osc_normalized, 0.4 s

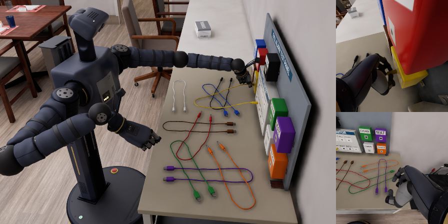R 438 -251 225, 4 50 -86, 100 -7 0, 14, tips 18 26 107, 18 67 108, 6 43 75, -10 40 67, -21 39 59. L 699 563 47, 46 6 -88, 29 -95 9, 0, tips 14 -39 105, 18 -60 107, 6 -45 63, -10 -43 56, -22 -42 51. Base. Camera 840 -1012 941, -32 76 -57, 93 36 -4

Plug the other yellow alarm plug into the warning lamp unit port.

[0.000, 0.000, 0.000, 0.000, 0.000, 0.000, 0.70, 0.000, 0.000, 0.000, 0.000, 0.000, 0.000, 0.000, 0.000, 0.000, 0.000, 0.000, 0.000, 0.000, 0.000, 0.000, -0.029, -0.017, -0.004, 0.001, 0.001, 0.005, 1.00, -0.009, 0.016, 0.024, -0.007, -0.014, 0.028, 0.000, 0.000, 0.000, 0.000, 0.000, 0.000, 0.000, 0.000, 0.000, 0.000, 0.000, 0.000]
